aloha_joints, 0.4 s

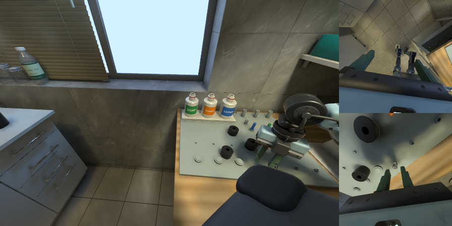R joints 116 120 -84 140 -81 88 -92, 228 -455 69, -4 10 -99, -93 -37 0, 28. L joints 16 136 53 112 141 -95 53, 362 236 351, 0 0 -100, 0 -100 0, 110. Torso joints 336. Base. Head -33 36. Camera 210 -47 452, 68 -44 -59, -54 -84 0
[0.275, 2.369, 0.933, 1.955, 2.466, -1.658, 0.925, 1.00, 2.017, 2.089, -1.469, 2.445, -1.420, 1.536, -1.600, 0.26, 0.336, 0.000, 0.000, 0.000, -0.574, 0.637]

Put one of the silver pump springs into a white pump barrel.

[0.275, 2.369, 0.933, 1.955, 2.466, -1.658, 0.925, 1.00, 1.981, 2.083, -1.544, 2.444, -1.491, 1.453, -1.604, 0.26, 0.336, 0.000, 0.000, 0.000, -0.574, 0.637]
